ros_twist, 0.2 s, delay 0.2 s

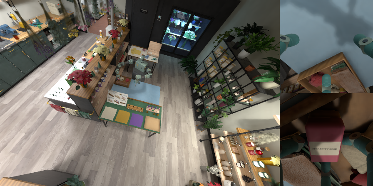R 600 -258 57, -1 21 -98, -85 51 11, 53, tips 0 -37 146, 29 15 146, -29 16 146. L 555 230 240, 0 0 -100, 93 37 0, 99, tips 0 58 147, 50 -29 147, -50 -29 146. Base. Camera 1789 834 1896, -54 -20 -82, -56 81 18

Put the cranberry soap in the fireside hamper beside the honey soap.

right_twist: {linear: {x: 0.001, y: -0.003, z: -0.016}, angular: {x: 0.00, y: 0.00, z: 0.00}}
right_gripper: {position: 0.038}
right_thumb: {thumb_x: 0.000, thumb_y: 0.000, thumb_z: 0.000}
right_index: {index_x: 0.000, index_y: 0.000, index_z: 0.000}
right_middle: {middle_x: 0.000, middle_y: 0.000, middle_z: 0.000}
left_twist: {linear: {x: 0.000, y: 0.000, z: 0.000}, angular: {x: 0.00, y: 0.00, z: 0.00}}
left_gripper: {position: 0.099}
left_thumb: {thumb_x: 0.000, thumb_y: 0.000, thumb_z: 0.000}
left_index: {index_x: 0.000, index_y: 0.000, index_z: 0.000}
left_middle: {middle_x: 0.000, middle_y: 0.000, middle_z: 0.000}
cmd_vel: {linear: {x: 0.000, y: 0.000}, angular: {z: 0.00}}
